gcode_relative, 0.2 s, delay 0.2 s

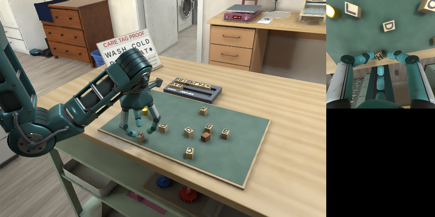R 336 -107 56, 1 0 -100, -68 -73 0, 37, tips 0 -27 152, 24 14 152, -23 13 152. Base. Camera -90 -481 494, 69 46 -55, 52 -85 -6

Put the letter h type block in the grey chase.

G91 G1 X-0.1 Y-0.4 Z-9.0 A0.0 B0.2 C0.0 S37.1
